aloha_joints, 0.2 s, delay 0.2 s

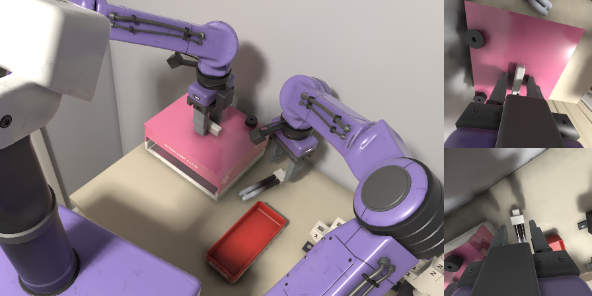R joints 140 22 35 95 -23 -76 90, 532 -169 56, 3 -1 -100, -51 -86 0, 48. L joints 141 2 42 81 -4 -83 -33, 514 17 106, 0 0 -100, -98 20 0, 42. Torso joints 578. Base. Camera -64 -229 749, 62 22 -75, 45 -89 11
[2.452, 0.026, 0.733, 1.418, -0.070, -1.451, -0.582, 0.44, 2.437, 0.390, 0.604, 1.649, -0.394, -1.321, 1.576, 0.51, 0.578, 0.000, 0.000, 0.000]

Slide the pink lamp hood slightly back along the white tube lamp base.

[2.448, 0.023, 0.733, 1.411, -0.068, -1.453, -0.583, 0.08, 2.409, 0.385, 0.592, 1.659, -0.427, -1.272, 1.569, 0.51, 0.578, 0.000, 0.000, 0.000]
